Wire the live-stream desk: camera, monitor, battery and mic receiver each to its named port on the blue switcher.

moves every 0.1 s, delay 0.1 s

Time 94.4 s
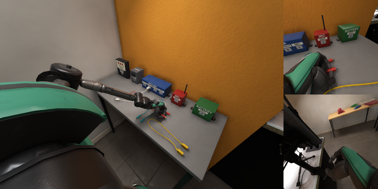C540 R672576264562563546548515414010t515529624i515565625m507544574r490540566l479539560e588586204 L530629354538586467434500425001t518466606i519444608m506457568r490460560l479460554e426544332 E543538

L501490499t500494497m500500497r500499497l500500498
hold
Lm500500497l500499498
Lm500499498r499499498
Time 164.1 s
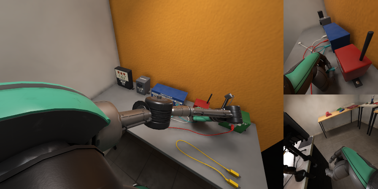C540 R672576264562563546548515414010t515529624i515565625m507544574r490540566l479539560e588586204 L579627348521593531585498448001t519465606i519445608m507455562r490457555l478458551e509566309 E543538

hold
hold
L501498501499501501500
L503497503498502502500
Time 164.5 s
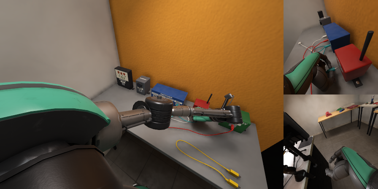C540 R672576264562563546548515414010t515529624i515565625m507544574r490540566l479539560e588586204 L579627348521593531585498448001t519466606i520444608m507455562r490457555l478458551e509566308 E543538

L503498503
L503499503
L502499503e504494500
L502499503e504493500
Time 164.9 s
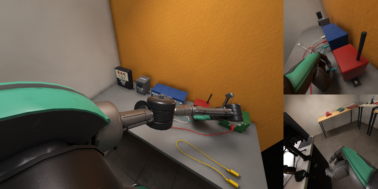C540 R672576264562563546548515414010t515529624i515565625m507544574r490540566l479539560e588586204 L580627350519594529584499446001t519465606i520444608m507455562r490457555l478458551e511564307 E543538

Lt501492496i501509494
Lt501490495i501510493
Lt501489494i501512492
Lt501487493i501513491
